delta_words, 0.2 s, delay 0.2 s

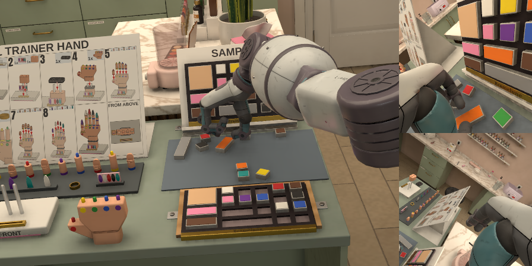R 40 162 1407, 0 100 0, -100 0 -2, 119, tips 21 -14 152, 30 130 154, 6 130 155. L 2 636 1226, 0 100 1, 90 0 -43, 13, tips 24 -34 133, 26 -82 135, 9 -54 93. Camera 628, -4 45 89, 100 10 0

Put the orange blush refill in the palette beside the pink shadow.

R near 1 L down 2 away 1 ccw 1t500500500i500500500m500500500
